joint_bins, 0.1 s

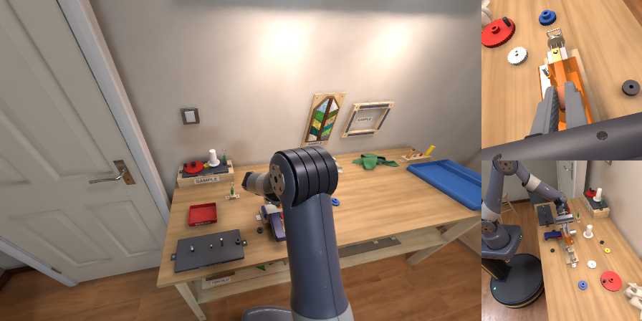R joints -24 42 89 -57 70 -54, 536 21 929, 26 -75 -61, -94 -33 0, 11. Torso joints 460. Base. Camera 28 167 1501, 80 11 -59, 14 -99 0

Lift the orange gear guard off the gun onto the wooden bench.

128 127 128 128 129 127 0 128 128 128 128
